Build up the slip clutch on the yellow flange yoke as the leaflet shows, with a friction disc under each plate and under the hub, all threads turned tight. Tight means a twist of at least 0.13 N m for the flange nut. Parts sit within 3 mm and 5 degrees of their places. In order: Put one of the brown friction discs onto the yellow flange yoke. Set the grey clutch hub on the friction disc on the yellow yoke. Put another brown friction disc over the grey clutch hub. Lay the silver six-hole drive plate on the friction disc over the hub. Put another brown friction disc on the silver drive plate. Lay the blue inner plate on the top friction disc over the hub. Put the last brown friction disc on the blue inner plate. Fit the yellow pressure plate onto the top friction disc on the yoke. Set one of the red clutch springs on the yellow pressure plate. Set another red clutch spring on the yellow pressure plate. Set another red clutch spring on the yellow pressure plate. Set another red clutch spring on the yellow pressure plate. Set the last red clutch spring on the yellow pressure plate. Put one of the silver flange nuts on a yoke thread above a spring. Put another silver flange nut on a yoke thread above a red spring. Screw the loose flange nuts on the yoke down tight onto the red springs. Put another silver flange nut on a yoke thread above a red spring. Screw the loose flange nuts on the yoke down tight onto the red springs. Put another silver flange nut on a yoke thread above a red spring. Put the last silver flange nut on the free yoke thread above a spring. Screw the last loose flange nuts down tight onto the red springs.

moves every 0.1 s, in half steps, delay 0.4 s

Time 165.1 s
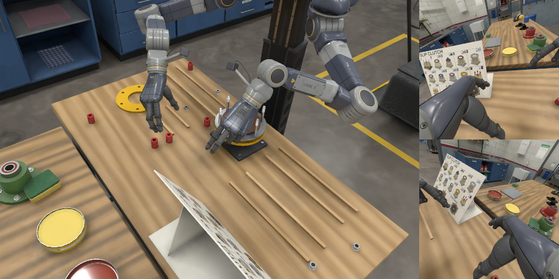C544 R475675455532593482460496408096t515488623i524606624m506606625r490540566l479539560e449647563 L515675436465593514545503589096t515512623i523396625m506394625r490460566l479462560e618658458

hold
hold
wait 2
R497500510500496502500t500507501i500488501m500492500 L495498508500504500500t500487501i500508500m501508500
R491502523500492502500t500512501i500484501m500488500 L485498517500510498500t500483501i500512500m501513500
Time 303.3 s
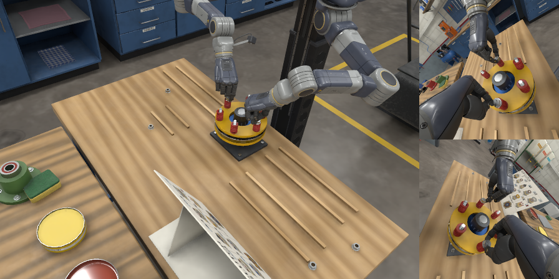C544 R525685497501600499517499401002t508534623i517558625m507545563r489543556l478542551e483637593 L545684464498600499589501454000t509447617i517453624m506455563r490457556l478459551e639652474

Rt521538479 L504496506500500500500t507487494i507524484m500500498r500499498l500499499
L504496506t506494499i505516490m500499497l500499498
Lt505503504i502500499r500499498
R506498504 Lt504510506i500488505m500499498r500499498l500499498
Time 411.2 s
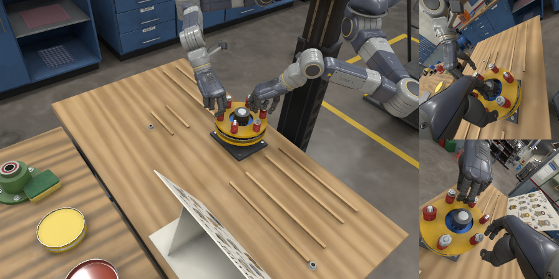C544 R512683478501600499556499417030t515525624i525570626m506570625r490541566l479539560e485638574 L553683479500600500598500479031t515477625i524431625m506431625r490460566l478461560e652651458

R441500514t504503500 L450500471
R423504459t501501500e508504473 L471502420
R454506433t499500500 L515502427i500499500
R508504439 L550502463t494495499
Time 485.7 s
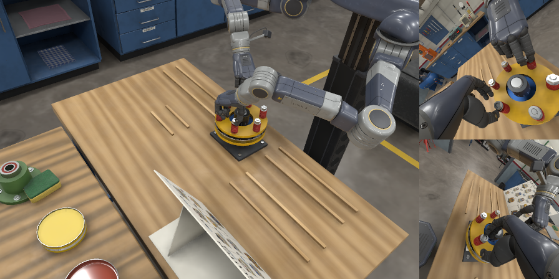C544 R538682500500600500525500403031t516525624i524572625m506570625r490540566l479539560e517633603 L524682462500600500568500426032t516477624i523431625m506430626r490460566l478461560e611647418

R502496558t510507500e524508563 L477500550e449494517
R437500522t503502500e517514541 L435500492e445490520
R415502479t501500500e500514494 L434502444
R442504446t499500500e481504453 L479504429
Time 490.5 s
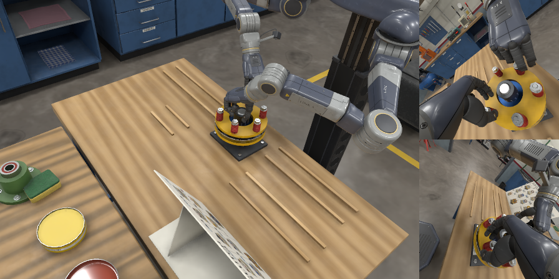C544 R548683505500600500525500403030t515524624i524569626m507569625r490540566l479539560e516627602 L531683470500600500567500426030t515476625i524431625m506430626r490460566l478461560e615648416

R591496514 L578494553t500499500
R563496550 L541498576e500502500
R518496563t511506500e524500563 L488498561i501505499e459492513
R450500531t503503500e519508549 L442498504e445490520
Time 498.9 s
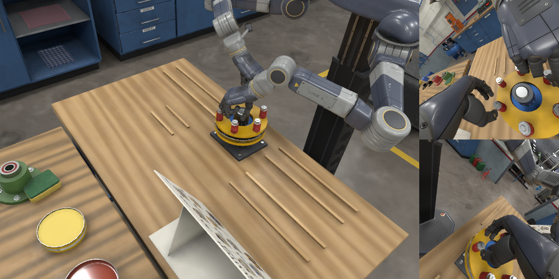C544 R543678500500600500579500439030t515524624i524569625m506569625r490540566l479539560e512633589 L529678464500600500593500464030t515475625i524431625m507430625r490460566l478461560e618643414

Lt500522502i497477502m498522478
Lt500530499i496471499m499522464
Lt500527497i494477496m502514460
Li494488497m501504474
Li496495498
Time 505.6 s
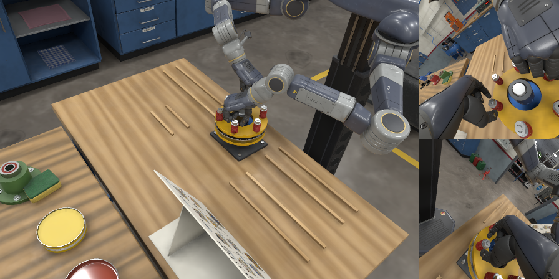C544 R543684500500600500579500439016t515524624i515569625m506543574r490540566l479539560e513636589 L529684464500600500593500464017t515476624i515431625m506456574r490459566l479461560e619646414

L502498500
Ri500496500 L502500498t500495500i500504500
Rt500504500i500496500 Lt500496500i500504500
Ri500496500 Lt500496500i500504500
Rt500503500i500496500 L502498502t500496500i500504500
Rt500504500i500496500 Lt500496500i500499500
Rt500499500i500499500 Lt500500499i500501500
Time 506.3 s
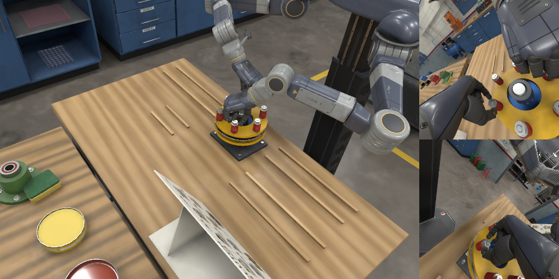C544 R543684500500600500579500439010t515529624i515565625m506543574r490540566l479539560e513636589 L529684464500600500593500464010t515471624i515434625m506456574r490459566l479461560e619646414

Rt502515495i503485494m500500499r500500499l500500498 Lt500493498i501508498m500500499r500500499l500500499
Rt503529488i505472487m500500497r500500497l501500497 Lt501493498i502510498m500500498r500500498l500500498
Rt505537481i507465480 Lt501492498m500500497r500500497
Rm500500497r500500497l501501497 Lt501491497i501510497r500500497l500499498
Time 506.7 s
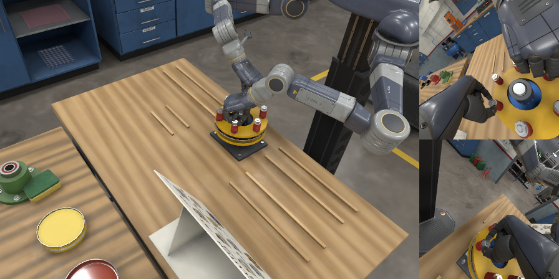C544 R543684500500600500579500439005t515532624i515561626m506543574r490540566l479539560e513636589 L529684464500600500593500464006t515467625i515436626m506456574r490459566l479461560e619646414

Rt505536481i507465480m500500497r500500497 Lt501489497i501511497m500500498l500499498
Ri507465480m500500497r500500497l500500498 Lt501488497i501512496m500500498r500500498
Rm500500497r500500497l500500498 Lt501487496i502513496
Lt501486495i502515495l500500499
Rm500500497r500501497l500501498 Lt502485495i503516495m500500499
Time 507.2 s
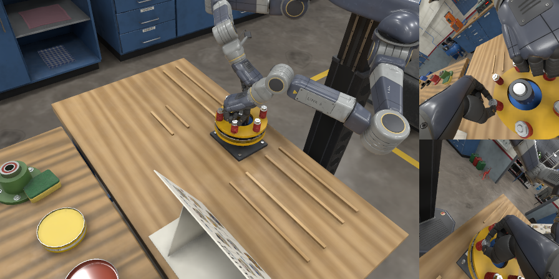C544 R543684500500600500579500439002t515534624i516559625m506544571r490540562l479540556e513636589 L529684464500600500593501464004t515466624i516438625m506456571r490459563l479460557e619646414

Lt502484494i503517494r500499499
Rm500500497l500501498 Lt502483494i503518493m500500499l501500499
Rr499501499 Lt502482494i503519493m500500499
Lt502481493i503520492r499500499
Rm500501498r499501499l500501499 Lt503479492m500500499
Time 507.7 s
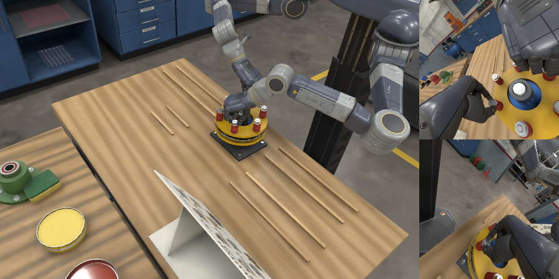C544 R543684500501600500579500439002t515534624i516559625m506544567r491540559l479540554e513636589 L529684464500600500593501464003t515465624i515439625m506456570r490459562l478460556e619646414

Lt503478492i504521492m500500499l500500499
Lt503477491i504522491r500500499
Lt503476490i504523490m500500499l500499499
Lt503475490i504525490m500500499r500499499
Lt503474489i505525489m500500499
Li505526488m500500499
Lt504472488i505527487m500500499r500500499l500500499
Lt504471487i506528487m500500499
Lt504470486i506529486m500500499
hold
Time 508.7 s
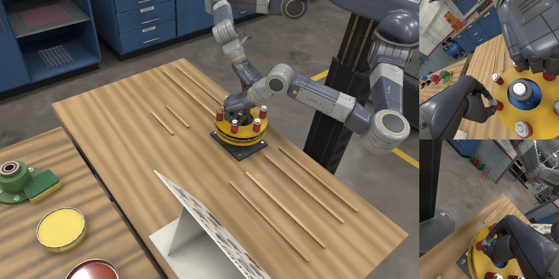C544 R543684500501600500579500439002t515534624i516559625m506545562r490542556l478542551e513636589 L529684464500600501593501464003t515465624i515439625m506456567r490458559l478459554e619646414

Lt504468485i506531485m500500499r500499499
hold
Lt505467483i507532483m500500499l501500499
Lt505466483i507533483
Lt505465482i507534482m500499499r500500499l500499499
Li507535481
Lt505463481i507536480m500500499
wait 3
R502498502500514500500 L502500502498514500500
R504498502500528500500 L502500502498528500500
R504498504500534502500e506484526 L502500504500534500500
R504498502500534502500 L502500504500534500500
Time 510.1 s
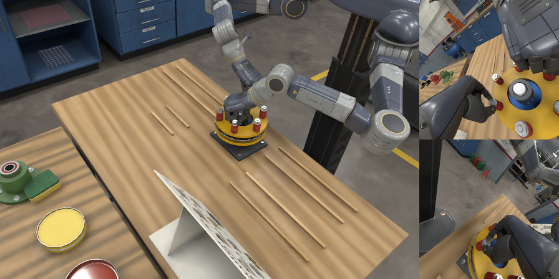C544 R543684500501600500579500439002t515534624i516559625m506545562r490542556l478542551e513636589 L529684464500600501593501464002t515465624i516439625m507455563r490458557l478458551e619646414

R504498502500532500500 L502498504500534500500
R504498502500532500500t510536481r500501499 L502500504500534500500
R504498502500532500500e503474516 L502500504502534500500
R504498502500532500500t514536482 L502500506502534500500e480498507
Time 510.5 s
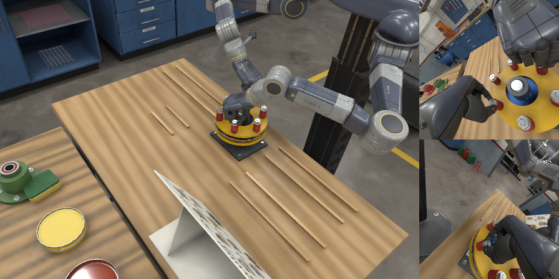C544 R544684500501600500570500429002t513534623i516559625m506545562r490542556l478542551e514635593 L529684464499600500588500452002t517465624i516439625m507455563r490458557l478458551e619647414

R502498502500534502500 L504498506500534500500t498464480i508537479m500500499r500499499
R502498502500532502500 L505500508500532500500
R502498504500518500500t516537481i506467481 L505498508500520500500t495465481
R502498502500506500500
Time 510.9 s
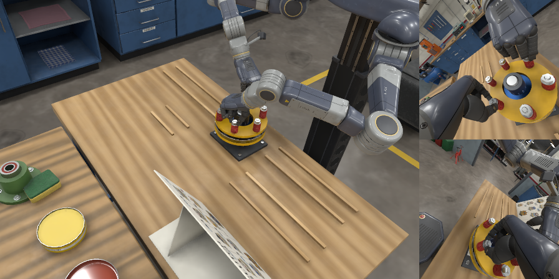C544 R544684500501600500548500412002t508534623i517558625m506545562r490543556l478542551e515631598 L528684463499600500571501429002t522464624i516440625m507455563r490458557l478458551e616649416

Rt518537481i506467481 Lt493465481
L507498508500502498500
Rt519537480 Lt492465481
hold
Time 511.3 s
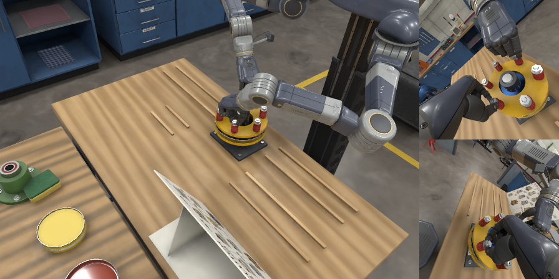C544 R544684500501600500529499404001t507535623i517558625m506545562r490543556l478542551e516625600 L528684463499600500555501416001t524463624i515439625m507455562r490457556l478458551e613648417

Rt520537480
R502498504
R502498506 Lt492465481i508538478
Rt520538480
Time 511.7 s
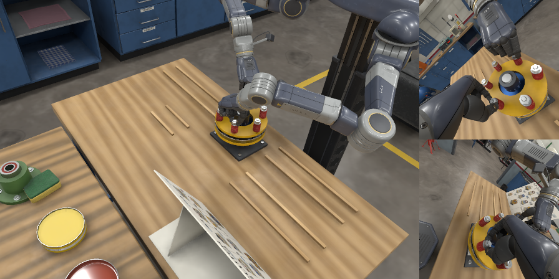C544 R544684500501600500529499404002t507535623i517558625m506545562r490543556l478542551e516625600 L528684463499600500554501416001t523463624i515439625m507455562r490457556l478458551e612648417

hold
Rt521538479
Lt492465481
hold
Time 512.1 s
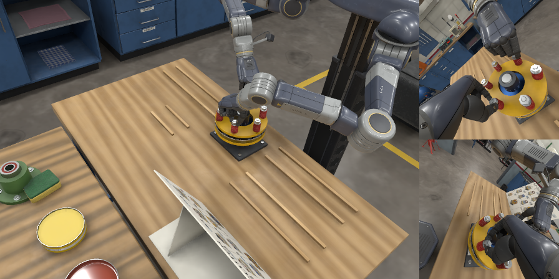C544 R544684500501600499529499404002t508535623i517558625m506545562r490543556l478542551e516625600 L528684463499600500554501416001t522463624i515439625m507455562r490457556l478458551e612648417

hold
hold
hold
Lt492464481i507539477
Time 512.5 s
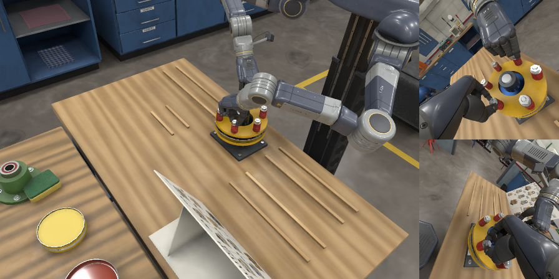C544 R544684500501600499529499404002t510534623i517558625m506545562r490543556l478542551e516625600 L528684464499600500554501416002t520464624i515439625m507455562r490457556l478458551e612648417

Rt495518490i507467481
Rt490503501i506474484
R491502513502502502500t491501502 Lt495466482
Rt491502500
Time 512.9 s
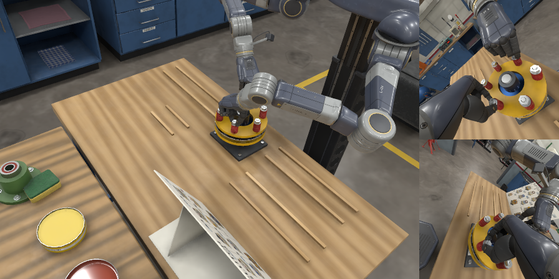C544 R544684500501600500529499404001t517536623i517559625m506545562r490543556l478542551e516625600 L528684464499600500554501416002t519464624i515439625m507455562r490457556l478458551e612648417

hold
R500500504500500500500t491501500 L500498504500500500500
hold
Rt491501500i504477483
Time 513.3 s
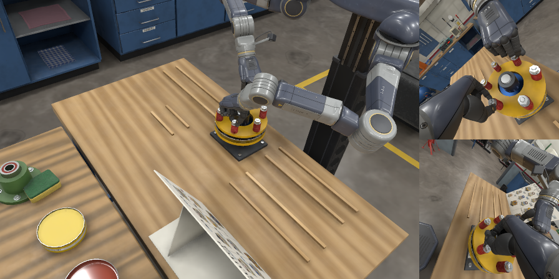C544 R546684499501600499529499404000t529565611i517549622m506545562r490543556l478542551e515625599 L529684464499600501554501416002t516463624i516438625m507455562r490457556l478458551e612648417

Rt491501501
Rt492500501i504478484
Rt491499502i501485489
R500498502t490493506i499493494m500501498r500501498l500501498
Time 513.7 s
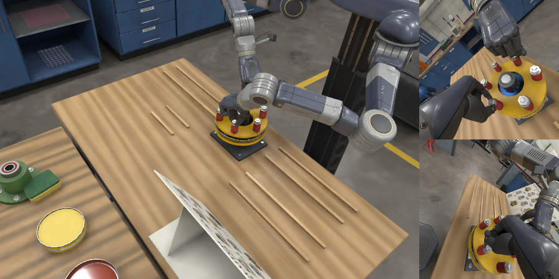C544 R546684499501600499529499404000t529564611i518547621m506545562r490543556l478542551e515625599 L529684464499600501555501416002t516464624i516438625m507455562r490457556l478458551e613648417

Rt487470516i494517506m500499512r500497511l501497509
Ri493518505
Rt486477511i492518504m500500507r500499506l501498506 Lt498466483i506538479
Rt492475504i494523502m500500502r500500502l500500502 Lt497483493i503520492
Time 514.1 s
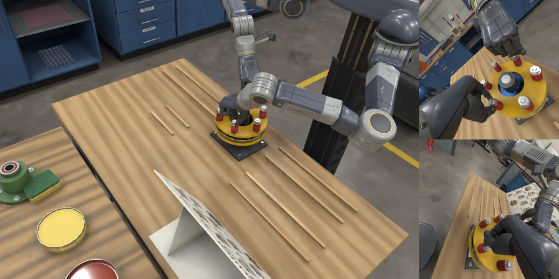C544 R546684500501600499528499404000t530563611i519543617m506545562r490543556l478542551e515625599 L529684464499600501555501416003t515464624i516439625m507455562r490457556l478458551e613648417

Rt497482500m500500502r500500501l500500501 Lt500501500i500499500
Rt497488499m500500502 Lt500501500i500498500
Rt497496499 Lt500502500i500497500
Rt498501499 Lt499502500i500496500
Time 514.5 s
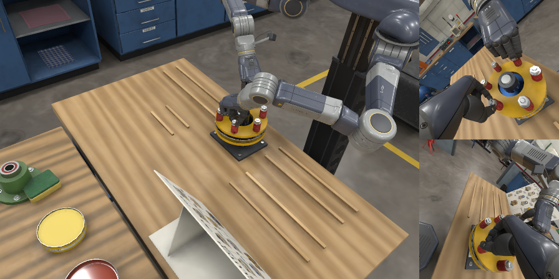C544 R546684500501600499528499404000t521537626i516559622m506544573r490540565l479539558e515625599 L529684464499600501555501416002t515464624i516439625m507455562r490457556l478458551e613648417

Ri498499500 Lt500509499i500492500m500501503r500502502l500501502
Ri498498501 Lt499510499i499495500m500501506r500502504l500501503
Ri499498501 Lt499506500i499498500m500500506r500502507l501502505
Rt500501499 Lt500501500m500500506l500500503
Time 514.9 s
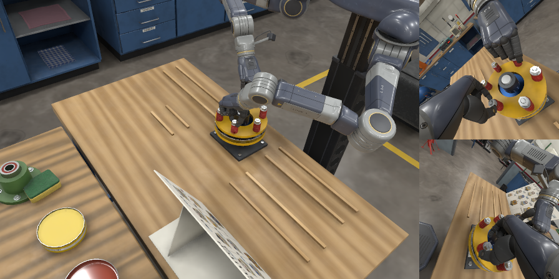C544 R545684500501600499528499404022t517521626i514574623m507544574r490540566l479539559e515625599 L529684464499600501555501416007t516468625i516437625m507455562r490457556l478458551e612648417

Rt499501499 Lm499500506l500500502
Lt500499500m500500502r500500502l500500502
Lm500500502r500500502
Lm500500502r500500502
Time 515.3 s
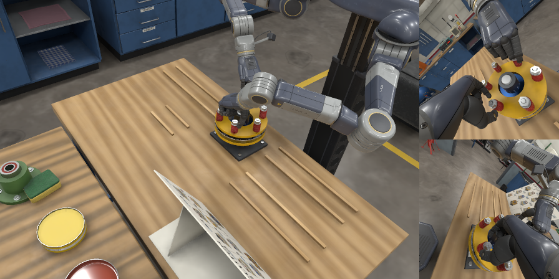C544 R545684500501600499528499404020t516523626i514573624m507544574r490540566l479539559e515625599 L528684464499600501554501416019t515477624i515430625m507456568r490459560l478460555e612648417

Ll501500501
hold
hold
R496500502 L502500502l500501501
R488502503500500502500 L502498504498500498500
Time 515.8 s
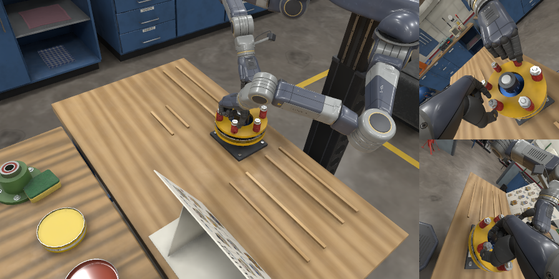C544 R545684500501600499528499404019t515524625i514573624m507544574r490540566l479539559e515625599 L529684464499600501554501416017t515476624i515430625m506457574r490459565l478460558e612648417

R488502503 L504498506
R494500502500500502500
hold
hold
hold
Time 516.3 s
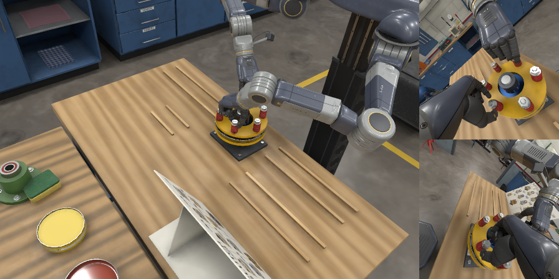C544 R544684500500600499529499404019t515524625i514573624m507544574r490540566l479539559e516625600 L529684465500600500554500416017t515476624i515430625m506457574r490459566l478461559e612648417

hold
hold
R504500500
R504500498
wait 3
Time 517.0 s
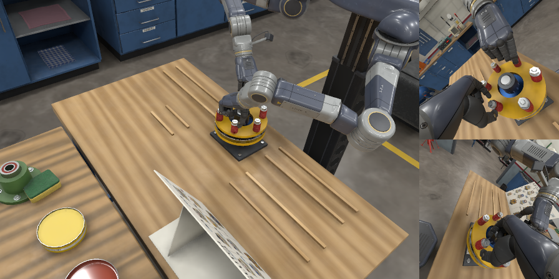C544 R543684500500600499529499404019t515524625i514573624m507544574r490540566l479539559e516625600 L529684465500600500554500416017t515476624i515430625m506457574r490459566l478461559e612648417

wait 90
R502500502500496500500 L502498500500498500500
R502500502500490500500 L502498500500496500500
R502498500500484500500 L502500500500494502500
R502498500500480500500 L502500500500494502500
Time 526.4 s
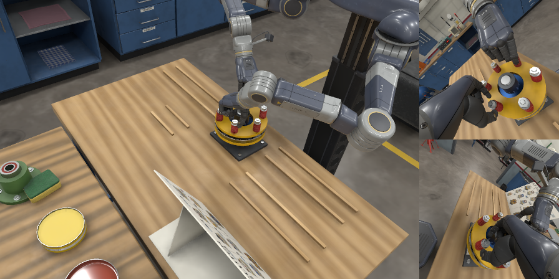C544 R543684500500600499529499404019t515524625i514573624m507544574r490540566l479539559e515625599 L529684465500600500554500416017t515476624i515430625m506457574r490459566l478461559e612648417

R502500500500478500500e495510490 L502500500500492500500
R502500500500478500500 L502498500500492500500
R502500502502478500500 L502498498500492500500
R504500502500478500500 L502500498500492500500
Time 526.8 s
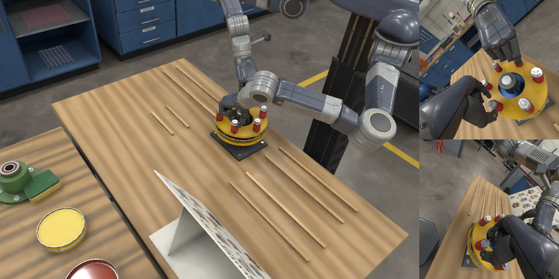C544 R543684500500600499537499407019t515524625i514573624m507544574r490540566l479539559e515627599 L529684465500600500557500418017t515476624i515430625m506457574r490459566l478461559e613648417

R502500500500478500500 L502500500500492500500
R502500500500478500500 L502498502500492500500
R502500500500480500500 L502498500500492500500
R502500500500480500500 L502500500500494502500
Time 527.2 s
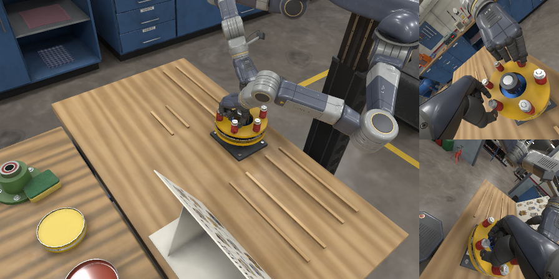C544 R543684500500600500552500415019t515524625i514573624m507544574r490540566l479539559e514630597 L529684464500600500562500422017t515476624i515430625m506457574r490459566l478461559e614648417

R502500500500482500500 L502500500500494502500
R502498502500488500500 L502498500500496500500
R502498502 L502498500
hold
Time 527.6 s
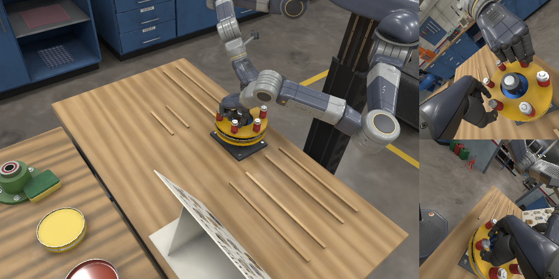C544 R543685500500600500566500425019t515524625i514573624m507544574r490540566l479539559e514634594 L529684464500600500567500426017t515476624i515430625m506457574r490459566l478461559e615648416

hold
hold
hold
hold
Rt500503500i499503500 Lt500499500i500502500
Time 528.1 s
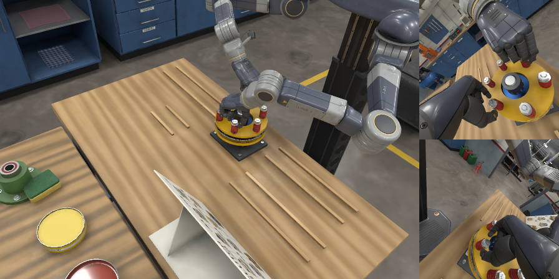C544 R543685500500600500571500430019t515524625i514573624m507544574r490540566l479539559e513635592 L529684464500600500568500427017t515476624i515430625m506457574r490459566l478461559e615648416

Rt500505500i499501500 Lt500496500i500505500
Rt500505500 L504500502i500505500
Rt500505500 Lt500497500i500505500
Rt500504500 Lt500497500i500505500
Rt500504500 L502498502t500497500i501505500
R502500500t500504500i499505500 Lt500497501i500501500
Rt500502500 Lt500497500i500500499
Rt500507498i500496499m500500499 Lt500496500
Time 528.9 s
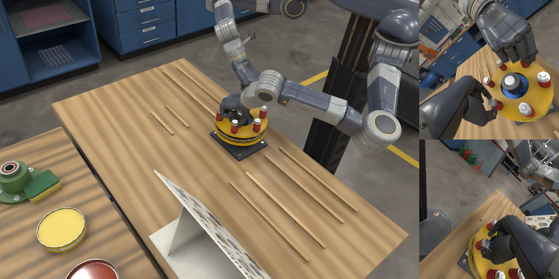C544 R543685500500600500571500430014t516529625i514574624m507544574r490540566l479539559e513635592 L529685464500600500568500427011t515472624i515435626m506457574r490459566l478461559e615648416

Rm500500498r500500498l500500499 Lt500495500
Ri501494499m500500498l500500498 Lt500498500i500499500
Rt500507498i500496500m500500498r500501498 Lt501489496i502511497m500500499l500500499
Rt500508498i500496500m500500498r500501498l501501498 Lt502474489i504525490m500500497r500500497l501500498
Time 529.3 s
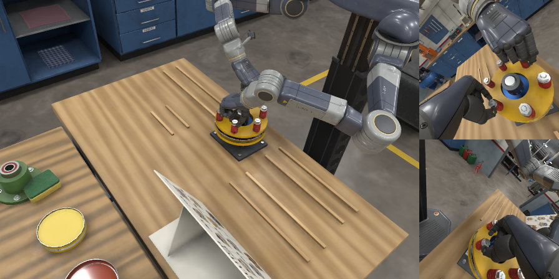C544 R543685500500600500571500430013t516532625i514578624m507544574r490540566l479539559e513635592 L529684464500600500568500427007t515469625i515437626m506457574r490459566l478461559e615648416

Rt500509497i500496499 Lt505463480i507536481l501500497
Rt500510497i500495499m500500499 Lm500500497r500500497
Rt501511496i500495499m500500499r500500499l500500499 Lt504463480m500500497r500500497l501500498
Rt501512496i500495499 Lm500500497r500500497l501499498
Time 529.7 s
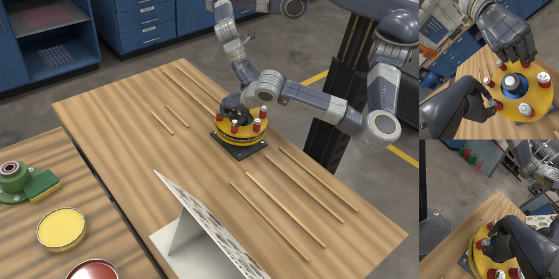C544 R543685500500600500571500430008t516534624i514571623m507544572r490540564l478539558e513635592 L529684464500600500568500427004t515466624i516438625m506456574r490459566l478461559e615648416

Rt501513496i500495499m500500499r500500499 Lm500500497r500500497l500500498
R506498498500498500500t501514495i500494499r500500499 Lm500500497r500500497l500500498
Rt501516495i501493499m500500499l500500499
Rt501517494i501492498 Lm500500497r500499498l500499498
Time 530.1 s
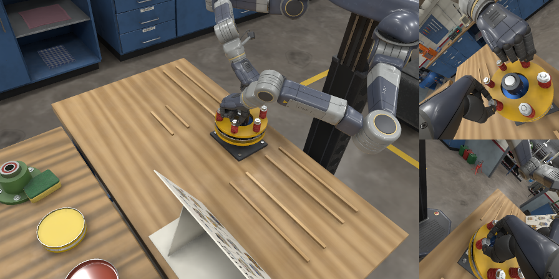C544 R543685500500600500571500430004t516536624i515566623m507544570r490541562l479540556e513635592 L529684464500600500568500427002t516465624i516440625m506456570r490460562l479461556e615648416

Rt501518493i501491497r500501499
Rt502520492i502489497m500500499
Rt502521492i502488497r500501499 Lm500499498r499499499l500499499
Rt502522492i502487497r500500499l501501499
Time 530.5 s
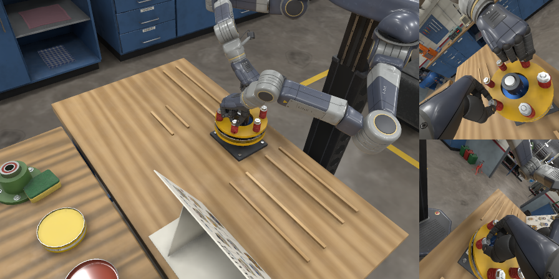C544 R542685500500600500571500430002t516536624i515564623m507544569r490541561l479540555e513635592 L529684464500600500568500427002t515465624i516439625m507456567r491460559l479461553e616648416

Rt502523491i502486496m500501499
Rt502524490i502485495r500500499 Lt505464481r500499499l500499499
Rt503525489i503484494
Rt503526488i503483494r500500499l500500499
Rt503527488i503482494m500500499
Rt503528487i503481493
Rt503529486i503480492r500501499
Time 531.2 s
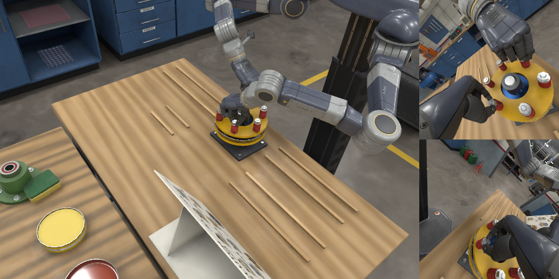C544 R542685500500600500571500430002t516537624i516563623m507544567r490542559l479541554e513635592 L529684464500600500568500427003t515465624i516440625m507455563r490457556l478458551e616648416

Rt503530486i503479492
Rt503531485i504478491m499500499
hold
Rt504533484i504476490m500500499r499500499l500501499
Rt504534483i503475489
R508498499500500500500t504535482i503474488m500500499r500500499
Rt504535481i501473487l500500499
Rt504536480i501472486r500501499
Rt506537479m500501499
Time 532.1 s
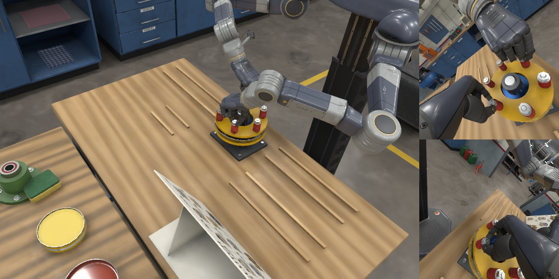C544 R542685500500600500571500430001t516537624i518563624m506544565r490542558l479541553e513635592 L529684464500600500568500427003t516465624i516440625m507455563r490457556l478458551e616648416

hold
hold
hold
hold
